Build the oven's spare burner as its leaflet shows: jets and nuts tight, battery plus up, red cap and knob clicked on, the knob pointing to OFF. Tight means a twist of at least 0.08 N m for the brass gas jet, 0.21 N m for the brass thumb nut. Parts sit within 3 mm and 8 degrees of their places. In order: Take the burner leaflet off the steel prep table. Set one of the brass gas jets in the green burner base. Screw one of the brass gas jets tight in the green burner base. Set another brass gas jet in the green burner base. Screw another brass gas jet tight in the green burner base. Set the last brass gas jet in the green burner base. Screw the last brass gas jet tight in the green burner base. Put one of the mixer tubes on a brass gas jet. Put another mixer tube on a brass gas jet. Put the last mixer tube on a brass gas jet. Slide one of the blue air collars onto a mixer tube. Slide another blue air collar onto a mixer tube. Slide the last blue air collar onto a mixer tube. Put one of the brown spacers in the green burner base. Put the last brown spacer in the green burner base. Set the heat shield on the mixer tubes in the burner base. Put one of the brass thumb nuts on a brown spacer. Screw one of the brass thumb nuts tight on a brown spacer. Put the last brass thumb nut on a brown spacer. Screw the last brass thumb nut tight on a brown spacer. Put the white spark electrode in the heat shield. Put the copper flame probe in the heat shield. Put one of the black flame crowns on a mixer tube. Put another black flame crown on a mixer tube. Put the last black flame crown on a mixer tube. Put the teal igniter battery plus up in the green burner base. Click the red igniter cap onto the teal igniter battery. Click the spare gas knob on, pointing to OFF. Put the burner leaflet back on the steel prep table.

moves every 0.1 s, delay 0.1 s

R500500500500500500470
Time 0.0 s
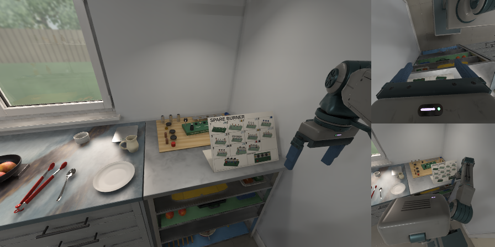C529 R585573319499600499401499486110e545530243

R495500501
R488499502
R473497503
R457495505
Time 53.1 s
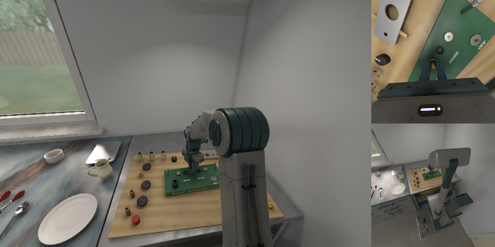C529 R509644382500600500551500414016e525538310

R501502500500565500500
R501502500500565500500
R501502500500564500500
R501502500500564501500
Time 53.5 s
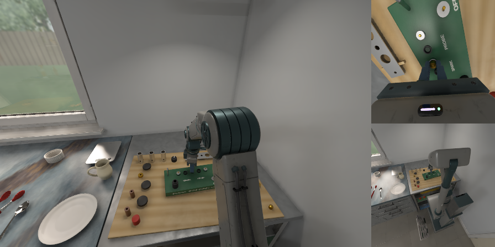C529 R509644382500600501466501406016e520538309

R501502500500564501500e484501498
R501502500500565500500
R501502500499564500500
R501502500500564501500
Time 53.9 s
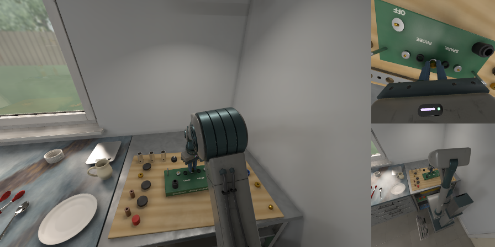C529 R509644382500600500406500467016e514538308

R501502500500564501500
R501502500500565500500
R501502500500565500500
R501502500500564501500
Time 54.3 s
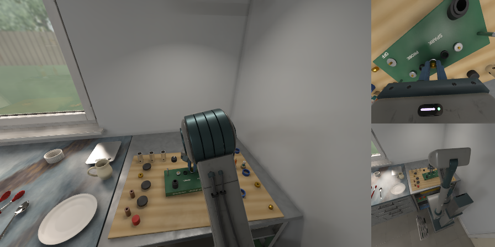C529 R509644382500600501415500553016e509539307

R501502500500564501500
R501502500500564501500e479507498
R502502500500565500500
R502503500500565500500
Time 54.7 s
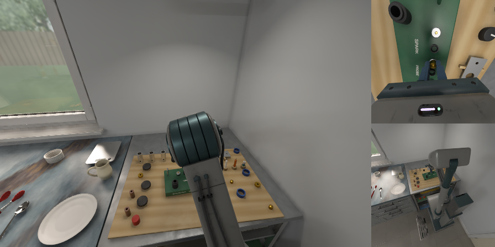C529 R509644382500600500487500599016e501541306

R502503500500564500500
R502503500500564500500
R502503500500564500500
R502503500500564500500e473513500
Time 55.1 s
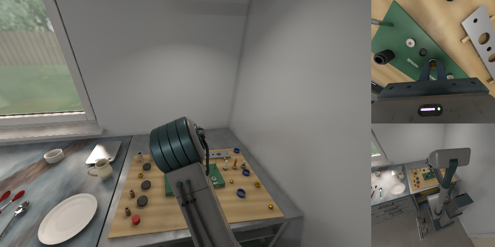C529 R509644382500600500568500573016e493545306

R502503500500564500500e468517500
R502503500500565500500
R502503500500561500500
R502503500500540499500
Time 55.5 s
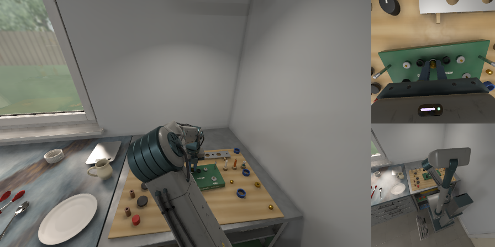C529 R509644382499600500600501505016e485550306

R502503500500517499500
hold
hold
R500500500500500500500
hold
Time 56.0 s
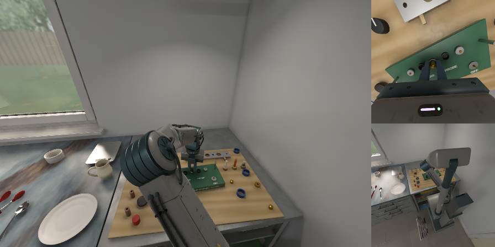C529 R509644382500600500598500480016e481552306

hold
hold
R501500501500500500510
R501500501500500500509
R500500500500498500500
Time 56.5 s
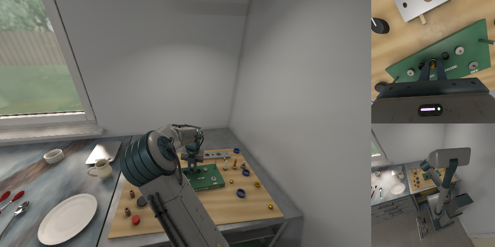C529 R509644382500600500598500480025e481552306

R500501499500480500500
R501501499500457499500
R502501500500442499500
R501500500500437500500
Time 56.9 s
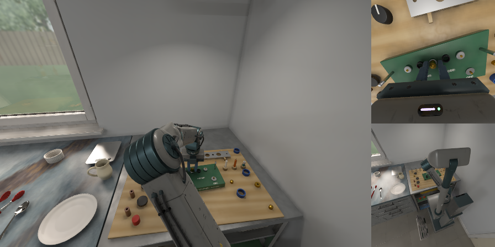C529 R509645382500600500600500508025e484550306

R500500500500436500500
R500499500500437500500
R499500499500437499500
R499500500500437499500
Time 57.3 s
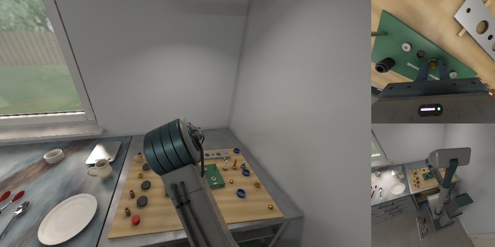C529 R509645382500600501548500588025e496543306

R500500500500437499500
R501499500499437500500
R500500500499437500500e516495502
R500500500500436500500
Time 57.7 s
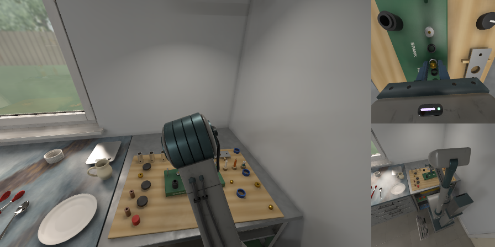C529 R509645382500600500463500593025e504541307

R499500500500436500500
R500499500500437499500
R500500500500437499500
R500500500500437499500
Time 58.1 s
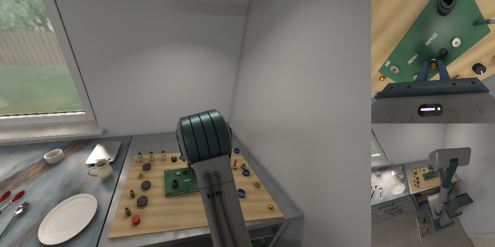C529 R509645382500600501405500530025e510539307

R501500500500437500500
R500500500500437500500
R500500500500437499500
R500500500500436499500e509499502
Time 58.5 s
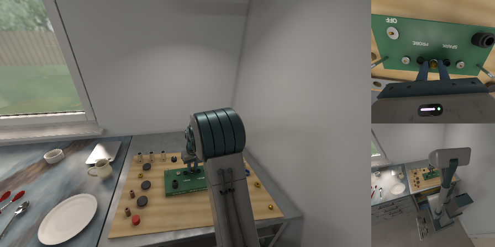C529 R509645382500600501411500455025e515538308

R500500500500436499500
R499500500500437499500
R500500500500437499500
R500499500500437500500
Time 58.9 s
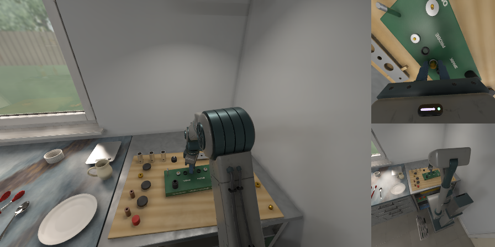C529 R509645382500600501490501401025e521538309

R500500500500437500500
R500500500500437499500
R500500499500436499500
R500500500500436500500
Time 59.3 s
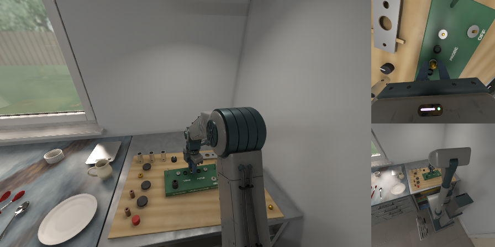C529 R509645382500600501562500421025e525538310

R500500500500437500500
R500500500500439500500e509501502
R500500500500457499500
R500500500500480500500
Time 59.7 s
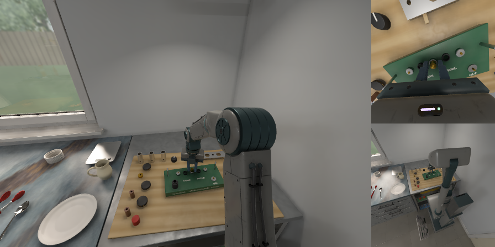C529 R509645382500600500600500507025e530539311

R500500500
hold
hold
R500500500500500500485
hold
